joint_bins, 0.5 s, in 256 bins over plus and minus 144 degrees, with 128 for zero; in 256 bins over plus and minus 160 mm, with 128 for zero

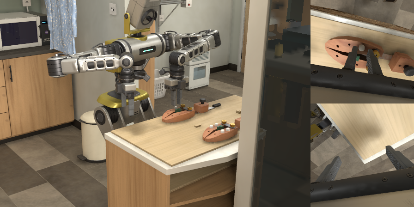R joints 106 87 -98 130 -84 96 -18, 307 -337 109, 0 0 -100, 87 -49 0, 106. L joints 101 3 -100 97 -80 80 -98, 356 -66 78, 0 0 -100, 16 99 0, 24. Torso joints 376. Base. Camera 1502 -1495 712, -63 70 -33, 74 67 1

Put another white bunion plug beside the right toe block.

128 128 128 128 128 128 128 246 129 142 128 128 129 131 125 55 128 128 128 128
